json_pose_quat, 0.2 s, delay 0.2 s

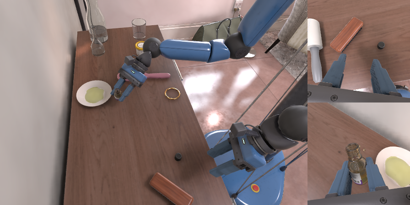R 620 -398 878, 80 17 -58, 38 -88 27, 30. L 514 4 926, 55 -26 -79, -62 -76 -18, 50. Camera 780 81 1440, -36 -52 -78, -84 54 3
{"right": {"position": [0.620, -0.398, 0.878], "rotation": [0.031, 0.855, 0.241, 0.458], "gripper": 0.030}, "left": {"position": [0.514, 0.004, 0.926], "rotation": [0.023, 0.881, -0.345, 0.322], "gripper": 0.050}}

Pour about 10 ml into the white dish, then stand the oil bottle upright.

{"right": {"position": [0.590, -0.300, 0.878], "rotation": [-0.062, 0.826, 0.197, 0.524], "gripper": 0.000}}
